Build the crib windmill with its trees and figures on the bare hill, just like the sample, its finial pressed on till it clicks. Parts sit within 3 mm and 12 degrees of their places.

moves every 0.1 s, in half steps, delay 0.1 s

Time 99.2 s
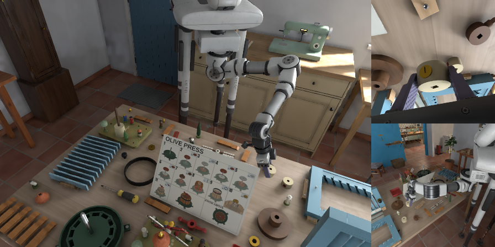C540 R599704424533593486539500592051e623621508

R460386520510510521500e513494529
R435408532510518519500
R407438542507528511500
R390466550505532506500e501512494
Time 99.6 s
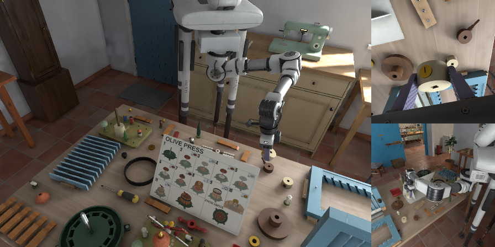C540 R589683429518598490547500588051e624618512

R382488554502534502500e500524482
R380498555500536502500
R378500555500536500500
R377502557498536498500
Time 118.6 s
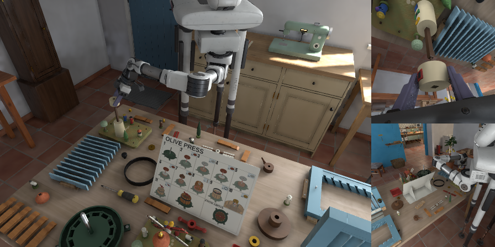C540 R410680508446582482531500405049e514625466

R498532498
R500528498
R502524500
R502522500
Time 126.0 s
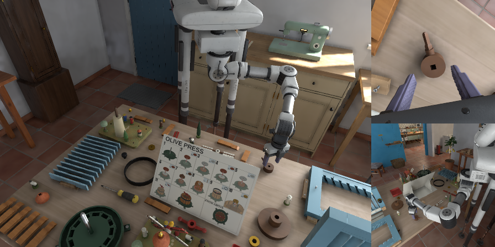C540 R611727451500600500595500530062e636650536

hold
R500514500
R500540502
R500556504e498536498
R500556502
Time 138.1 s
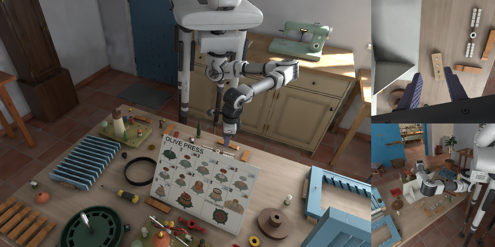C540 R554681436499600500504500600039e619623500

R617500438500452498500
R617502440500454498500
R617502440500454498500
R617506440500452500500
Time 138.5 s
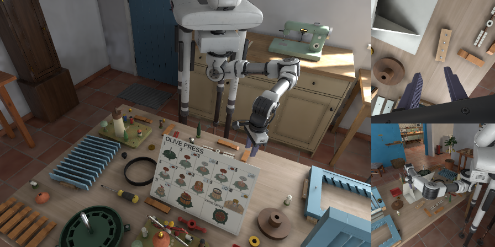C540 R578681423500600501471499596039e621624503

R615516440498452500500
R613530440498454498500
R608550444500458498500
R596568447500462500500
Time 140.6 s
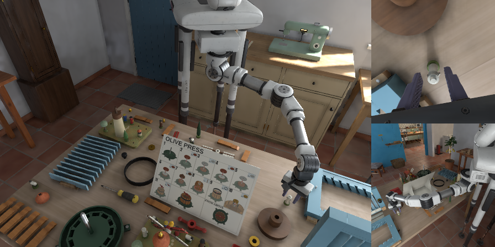C540 R620734403500600500431500573039e616656491

R500524500500500500500
R498510500
hold
R500500500500500500483
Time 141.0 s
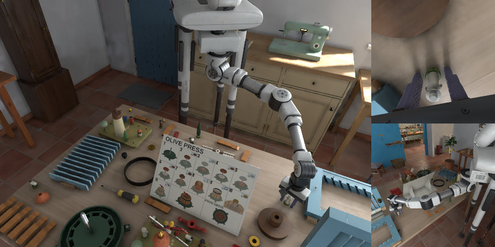C540 R620739403500600500432500573039e616658490

hold
hold
hold
hold
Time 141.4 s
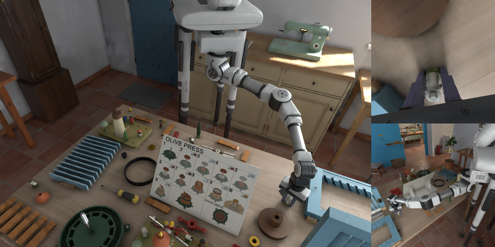C540 R620739403500600500432500573025e616658490

hold
R500500500500500500495
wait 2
R498472502
R495440507500502500500
R484408521500504500500
R469398539500508500500
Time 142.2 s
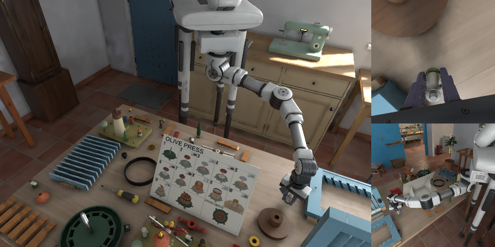C540 R620732404500600500432500573025e619652493

R451404560500512500500
R437422578502516500500
R426444591502518502500
R420462597502520502500
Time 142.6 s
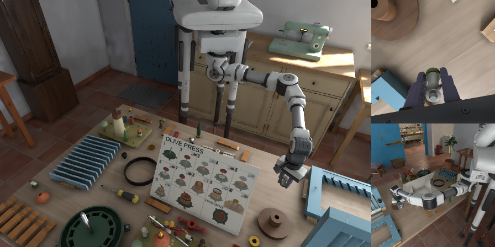C540 R607713419500600499440501580025e626639506

R418478600500522502500
R417490602502522500500
R418498600502520500500
R422500595502518502500
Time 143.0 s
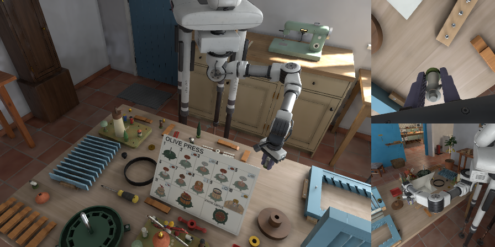C540 R591710439501600500453501588025e630634518

R437500578500516502500
R455500556500512502500
R474502528
hold
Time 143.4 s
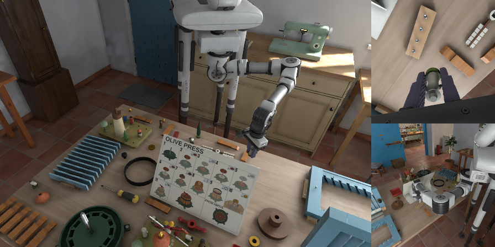C540 R581710451500600499460500592025e632632523

hold
R500500500
hold
B499499501
B495497504
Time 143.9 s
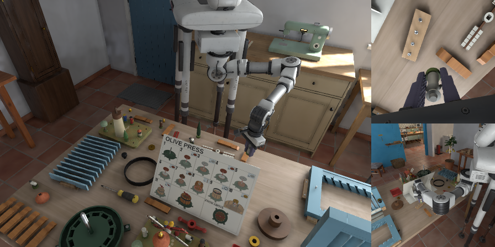C540 R581710451500600500460500592025e632632523

B490494508
B484491513
B479487518
B474483523
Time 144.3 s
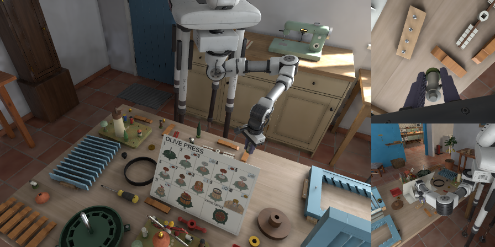C540 R582710457499600500457500590025e630632532

B469480527
B464477531
B459474534
B455471538
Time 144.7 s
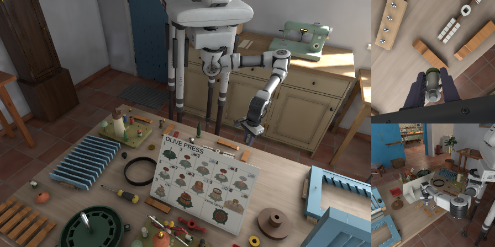C540 R583710474499600500449500586025e625632552

B451469541
B448466545
B445464547
B443462550
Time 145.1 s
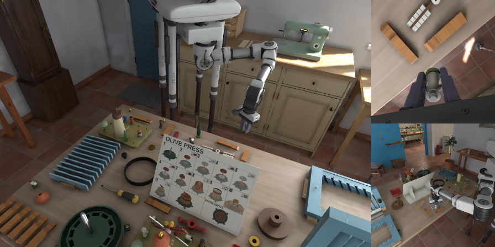C540 R583710499499600500439500579025e615632582

B440460552
B438458554
B436457555
B435457556
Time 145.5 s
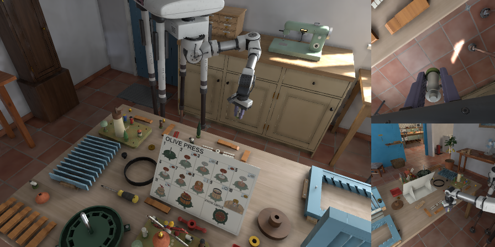C540 R578710529500600500428500569025e597632616

B435457557
B435456557
B435456556
B435456556
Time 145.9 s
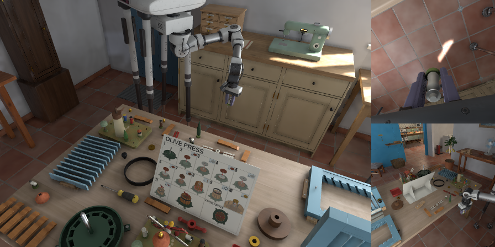C540 R568710560500600499418500557025e573632649

B436458555
B438459554
B440460551
B443462550
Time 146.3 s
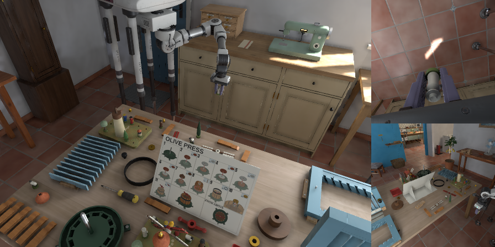C540 R554710588500600499410500544025e546632676

B445464547
B449466545
B452468541
B456471538
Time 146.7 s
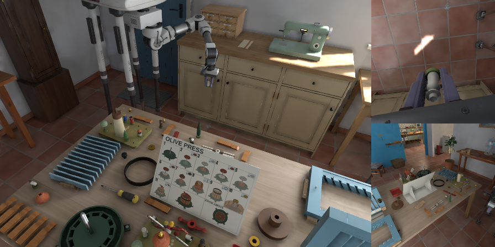C540 R539710609500600499405500532025e520632695

B460475534
B464478531
B469481527
B474483522
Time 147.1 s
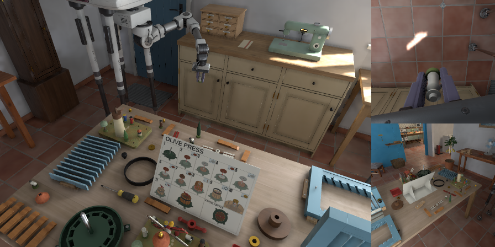C540 R527710623500600499403500523025e500632707

B479487517
B484490513
B490494509
hold
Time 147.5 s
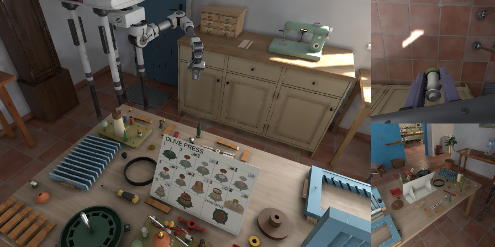C540 R521710628500600499402500519025e491632711

B498498500
B498496499
B496492500
B494488500
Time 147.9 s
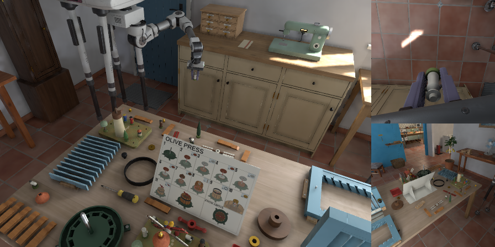C540 R520710627500600499402500519025e489632710

B491484500
B489480500
B488477500
B487474500
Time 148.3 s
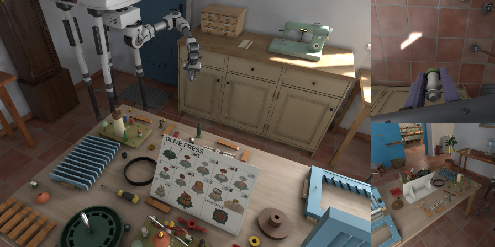C540 R513710622500600499402500519025e482632705

B485471500
B483468500
B482465500
B481463500
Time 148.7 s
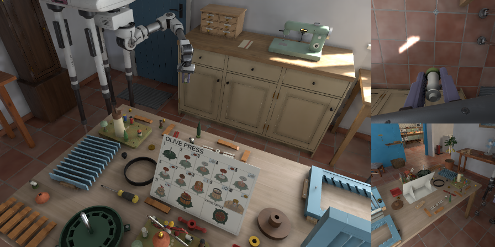C540 R501710614500600499402500519025e471632697

B479461500
B478459500
B477457500
B477455500
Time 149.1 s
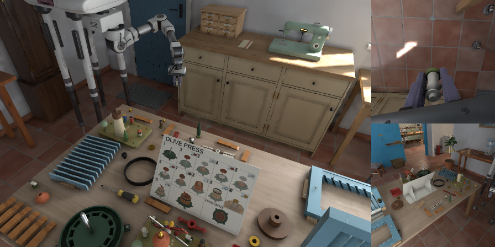C540 R486710603500600499402500519025e455632686

B476454500
B475453500
B475452499
B475451499
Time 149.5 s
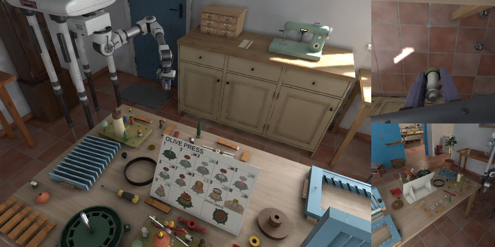C540 R468710591500600499402500519025e438632674

B475451500
B475452500
B475453500
B476454500
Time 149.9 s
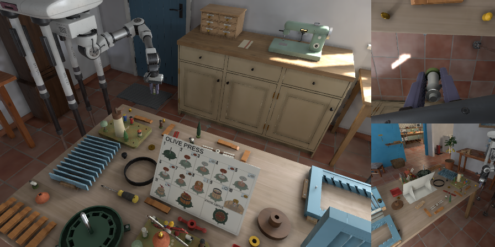C540 R450710578500600500402500519025e420632661

B476454500
B477455500
B477457500
B479460500
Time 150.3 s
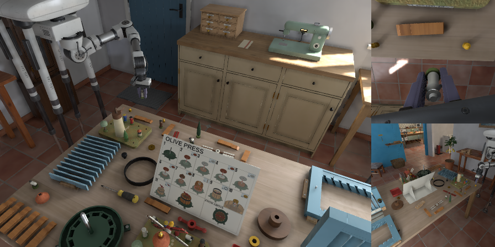C540 R433710566500600500402500519025e403632649

B480462500
B481464500
B482466500
B484469499
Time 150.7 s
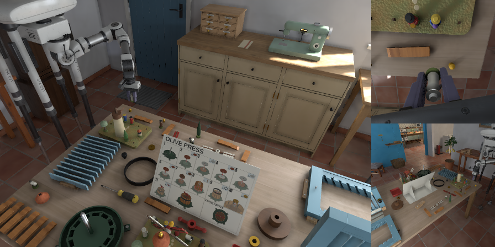C540 R420710556500600500402500519025e389632639

B486472499
B487475500
B489478500
B490482500
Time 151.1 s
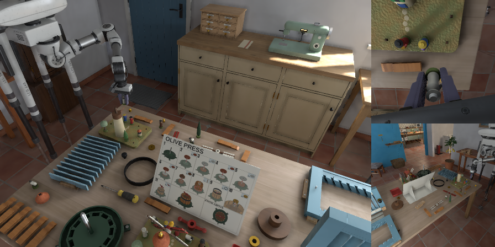C540 R410710549500600500402500519025e380632632

B492486500
B494489500
B497493500
hold
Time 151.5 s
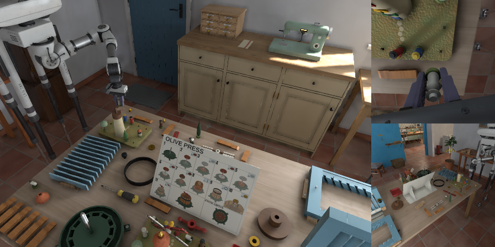C540 R405710546500600500402500519025e375632629

hold
hold
hold
hold
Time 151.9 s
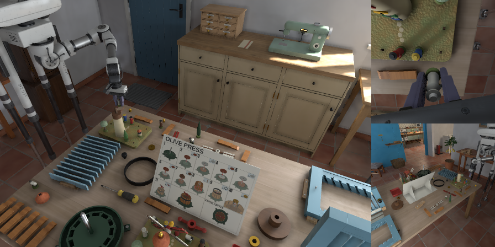C540 R406710546500600499402500519025e375632629

R493482493500504500500
R484466483500508500500
R465466463500518500500
R451480446500526500500
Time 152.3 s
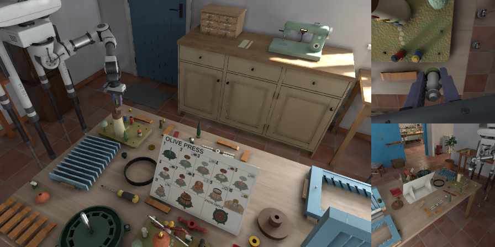C540 R402705543500600499403500525025e376630628

R447506440500530500500
R453532448500526500500
R464564461500518500500
R477582472500512500500
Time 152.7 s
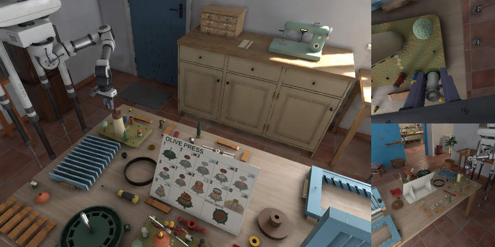C540 R393710532500600500409500542025e382632620

R487578485
R493558495
R498530500
R500510500500502500500
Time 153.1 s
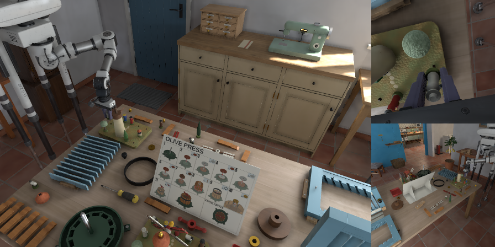C540 R391723530500600500410500544025e385638616

hold
R500500500500500500500
hold
hold
R503520506500498500500
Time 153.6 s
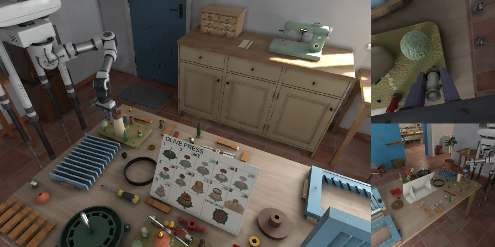C540 R391723530500600500411500545025e385638616

R505538512500494502500
R505548510
R504542504
R500534500
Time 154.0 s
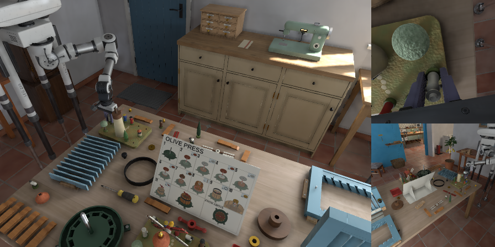C540 R392731532499600500409499542025e385643617

R500524500
R500514500
hold
hold
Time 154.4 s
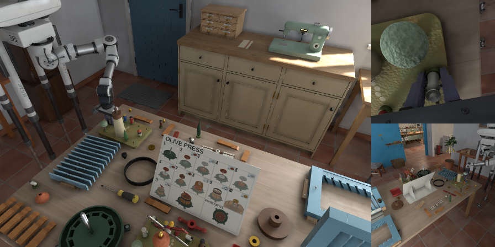C540 R392734532499600500409499542025e386645616

R500500500500500500510
R500500500500500500508
hold
hold
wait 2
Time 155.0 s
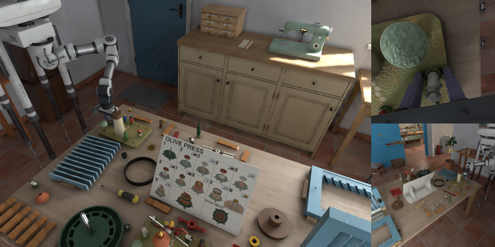C540 R392734532499600500409499542033e386645616

hold
hold
R500478500
R500456500
R500436500
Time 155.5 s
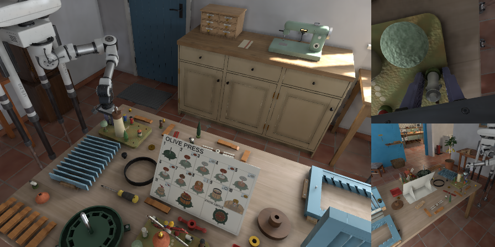C540 R392732532499600500409499542033e385642617

R498430500500500500536e491468509
R500424500
R498426498
R492442483
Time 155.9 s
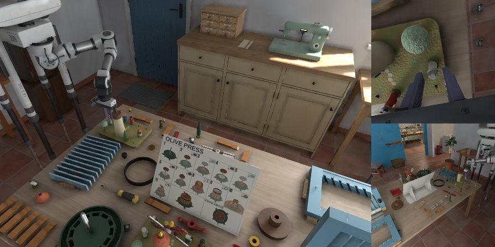C540 R392717532499600500409500542033e383635619

R485464461
R474480428
R461486401500498500500
R456490383
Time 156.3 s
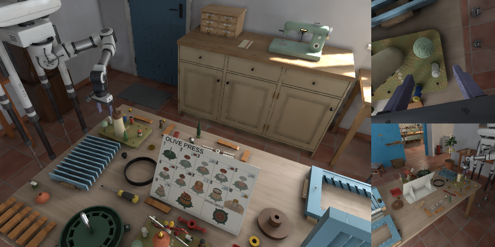C540 R388710521499600500409499542069e389632607

R453492380500498500500
R453496378500498500500
R451498378500496500500
R451500378
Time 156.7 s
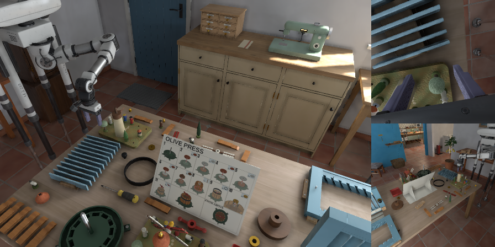C540 R378709497500600500409499541069e395632580

R451500378
R453500378498498500500
R453500378
R453500378
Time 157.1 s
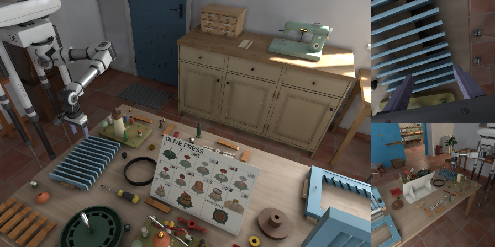C540 R368709469499600500408499539069e394634554

R453502378500498500500
R453502378
R453502378498498500500
R453504378498498498500
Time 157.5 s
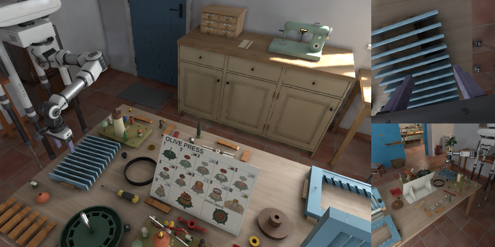C540 R359709447499600501407499538069e385637529

R453510378498498498500
R455522379498498500500
R458536383498498500500
R463556397500498498500
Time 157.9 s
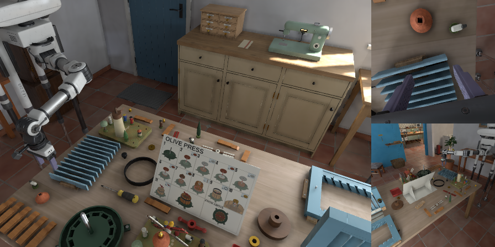C540 R348713419499600500407499536069e368643507

R468572412500498498500
R481574443
R494562472
R503538494
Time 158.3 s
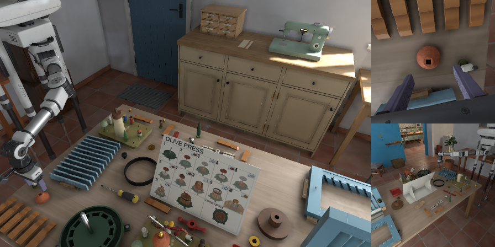C540 R343725407500600501406499535069e353653495

hold
R502502500
hold
hold
R503524494
